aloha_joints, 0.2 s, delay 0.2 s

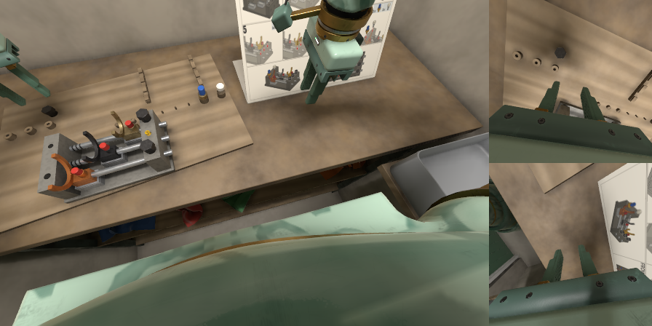R joints 120 56 -99 126 135 -107 20, 415 -223 967, 0 1 -100, 99 -11 0, 30. L joints 96 51 -73 77 129 -126 -96, 581 375 948, -1 -1 -100, 26 -97 1, 41. Torso joints 242. Base. Camera 165 -15 1253, 39 -10 -91, -25 -97 0
[1.677, 0.894, -1.279, 1.337, 2.244, -2.194, -1.683, 0.38, 2.087, 0.977, -1.726, 2.203, 2.361, -1.873, 0.347, 0.28, 0.242, 0.000, 0.000, 0.000]

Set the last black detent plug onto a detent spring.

[1.638, 0.809, -1.312, 1.023, 2.080, -2.016, -1.336, 0.38, 2.088, 0.977, -1.726, 2.204, 2.363, -1.873, 0.347, 0.28, 0.242, 0.000, 0.000, 0.000]
